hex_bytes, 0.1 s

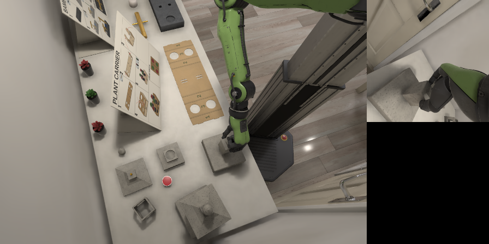R 194 809 242, -37 91 -17, 46 2 -89, 24, tips 17 20 124, 16 73 126, 6 45 63, -10 43 56. Base. Camera 931, 3 93 38, 100 -3 0

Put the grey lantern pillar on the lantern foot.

80580B80B800800800E87800800800800800800800800800800800800800800800
